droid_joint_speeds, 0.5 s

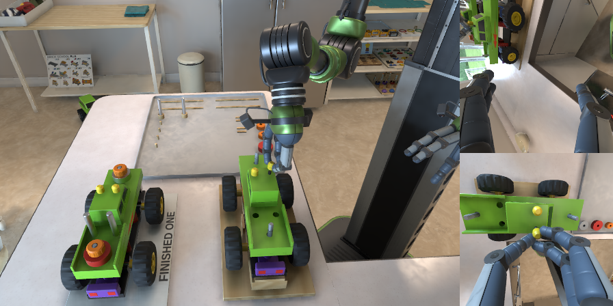R joints -17 19 99 21 -92 139, 569 -54 1127, -1 -14 -99, -47 -87 13, 0, tips 0 -10 144, 12 14 146, -12 -1 142. L joints -21 -40 145 0 -100 1, 298 141 1100, 65 -24 -72, -68 25 -69, 126, tips 0 75 145, 12 -74 147, -12 -74 147. Torso joints 831. Base. Camera 965 287 1567, -49 -61 -63, -78 63 0

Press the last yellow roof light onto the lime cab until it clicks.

[0.00, -0.01, -0.03, 0.00, 0.04, -0.02, 1.00, 0.000, 0.000, 0.000, 0.000, 0.000, 0.000, 0.000, 0.000, 0.000, 0.01, 0.00, 0.00, 0.00, 0.00, 0.00, 0.00, 0.000, 0.000, 0.000, 0.000, 0.000, 0.000, 0.000, 0.000, 0.000, 0.000, 0.000, 0.000, 0.000]
